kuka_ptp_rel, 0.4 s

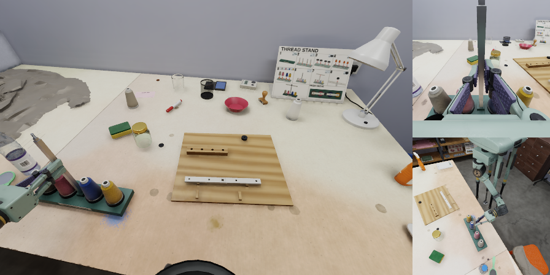R joints -110 42 53 108 79 70 43, 624 368 933, 93 -31 -17, -32 -95 0, 11. Torso joints 611. Base. Camera 238 -12 1347, 73 -11 -67, -15 -99 0

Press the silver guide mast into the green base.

PTP_REL {A1 -0.11, A2 -0.41, A3 0.19, A4 -0.10, A5 0.16, A6 0.07, A7 0.42}
GRIP(0.4)
